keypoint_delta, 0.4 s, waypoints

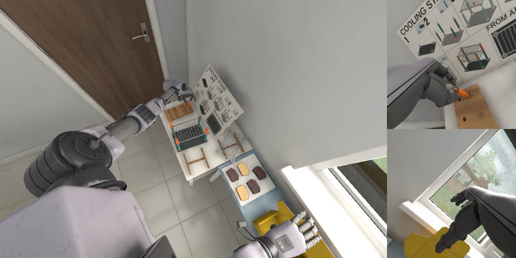R 339 594 -83, 65 74 16, 66 -65 37, 96, tips 15 -12 123, 26 105 124, 5 106 125, -16 106 122, -40 102 103. L -39 834 628, -1 100 0, -83 -1 -56, 7, tips 15 -30 124, 22 -62 125, 5 -43 74, -11 -40 66, -27 -38 59. Base. Head 55 65. Camera 1722, 0 90 43, 100 0 0

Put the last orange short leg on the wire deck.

L501502500506500504493500496t500493500i500509500m500499499r500500500l500500500 B500500500 E499500
